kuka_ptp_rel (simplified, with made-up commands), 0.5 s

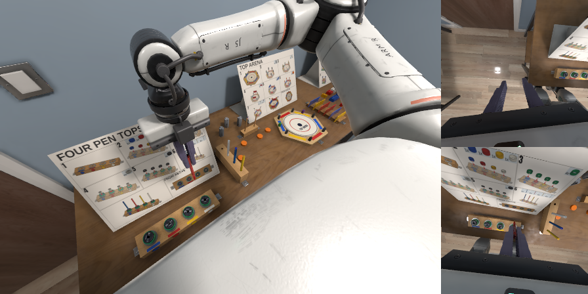R joints 108 32 -99 116 -76 85 -99, 372 -101 226, 0 -1 -100, 1 -100 1, 8. L joints 117 84 -91 115 -76 112 -135, 340 410 308, 0 0 -100, 20 -98 0, 44. Torso joints 384. Base. Head -34 51. Camera 133 -43 567, 52 -36 -77, -56 -83 0

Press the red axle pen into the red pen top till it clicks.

R: PTP_REL {A1 -1.55, A2 -19.04, A3 0.73, A4 -3.71, A5 -1.10, A6 -4.20, A7 13.70}
R: GRIP(0.0)
L: PTP_REL {A1 0.07, A2 -0.07, A3 0.06, A4 -0.06, A5 0.07, A6 0.11, A7 0.03}
